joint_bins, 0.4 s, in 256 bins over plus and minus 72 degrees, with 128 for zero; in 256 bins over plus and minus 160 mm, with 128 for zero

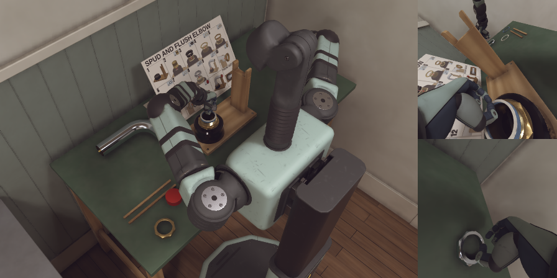R joints 105 62 6 53 13 -7 -17, 433 -720 834, -1 0 -100, 56 -83 -1, 6, tips 14 26 91, 15 53 92, 5 36 62, -8 34 55. L joints 103 -16 45 68 9 -17 -52, 469 -205 889, -13 -4 -99, -33 94 1, 0, tips 15 -31 91, 16 -43 92, 6 -38 53, -8 -36 47. Torso joints 754. Base. Camera -239 533 2013, 43 -44 -79, -72 -70 0

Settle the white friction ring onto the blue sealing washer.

128 128 128 128 128 128 128 21 128 128 128 128 128 128 128 128 128 128 128 128 128 128 128 128 128 128 128 25 128 132 128 127 121 128 128 129 133 128 129 131 128 128 128 128
